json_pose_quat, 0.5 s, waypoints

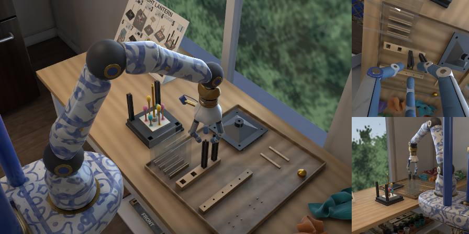R 490 -118 184, 0 1 -100, 98 -18 0, 34, tips 0 -25 147, 22 12 147, -22 13 147. Base. Camera -152 -791 1135, 45 58 -68, 79 -61 0
{"arm": {"position": [0.490, -0.118, 0.184], "rotation": [0.003, -0.767, -0.641, -0.004], "gripper": 0.034, "thumb": [0.000, -0.025, 0.147], "index": [0.022, 0.012, 0.147], "middle": [-0.022, 0.013, 0.147]}, "base": [0.000, 0.000, 0.000]}

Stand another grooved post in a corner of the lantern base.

{"arm": {"position": [0.491, -0.119, 0.101], "rotation": [-0.002, -0.769, -0.639, -0.003], "thumb": [0.000, -0.024, 0.147], "index": [0.021, 0.013, 0.147], "middle": [-0.021, 0.012, 0.146]}}
